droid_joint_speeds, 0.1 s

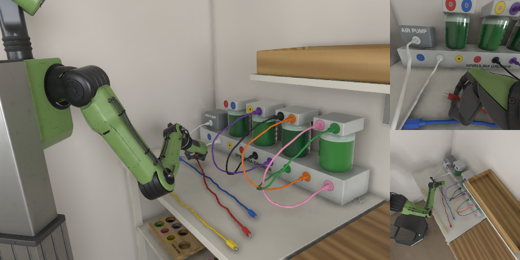R joints 4 27 106 -71 81, 542 -345 20, 45 22 -87, 45 -89 1, 2, tips 17 33 107, 20 57 109, 7 44 67, -10 42 60. Torso joints 736. Base. Camera -635 -637 508, 93 23 -28, 22 -97 -6

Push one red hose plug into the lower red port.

[-0.03, 0.02, 0.12, -0.32, 0.31, 1.00, -0.004, -0.015, 0.012, -0.003, 0.012, 0.007, 0.000, -0.004, -0.011, 0.000, 0.000, 0.000, 0.000, 0.000, 0.000, 0.00]
